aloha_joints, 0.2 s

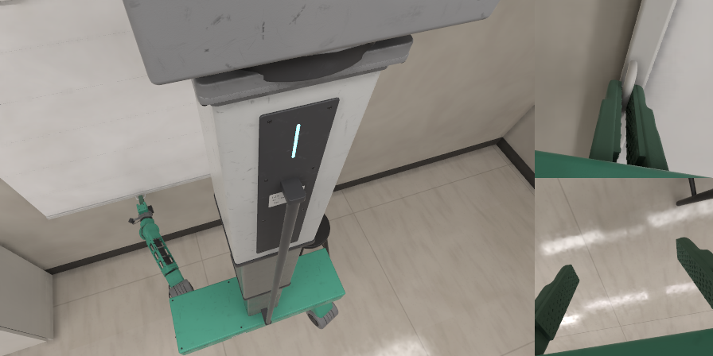R joints -21 -32 91 60 105 164 126, 393 -86 723, 0 0 -100, 0 -100 0, 104. L joints 16 29 15 49 56 -17 43, 814 416 737, 99 7 -10, 10 1 99, 7. Torso joints 26. Base. Camera -261 102 2424, 49 -20 -85, -32 -95 3
[0.275, 0.509, 0.264, 0.855, 0.973, -0.296, 0.743, 0.07, -0.364, -0.564, 1.588, 1.039, 1.839, 2.869, 2.203, 1.00, 0.026, 0.000, 0.000, 0.000]

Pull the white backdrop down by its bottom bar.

[0.273, 0.524, 0.228, 0.856, 1.012, -0.281, 0.697, 0.00, -0.363, -0.565, 1.590, 1.038, 1.839, 2.869, 2.202, 1.00, 0.026, 0.000, 0.000, 0.000]
